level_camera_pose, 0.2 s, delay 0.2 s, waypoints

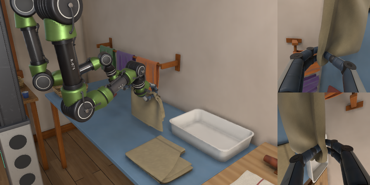R 68 513 1241, 54 52 66, 41 -85 33, 3, tips 0 -12 143, 12 8 147, -12 7 146. L -56 513 1395, 76 52 39, -41 85 -33, 4, tips 0 7 142, 12 -15 147, -12 -14 146. Base. Camera 811, -1 38 93, 100 3 0
R517628560554552566541415533003t500500500i500500500m500500500 L486628599576552539459585467004t500500500i500500500m500500500 B500500500

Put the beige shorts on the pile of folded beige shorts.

R517628561554552566541415534000t500525486i500476487m500480490 L486628599576552539459585466000t500480489i500522490m500521490 B499450500
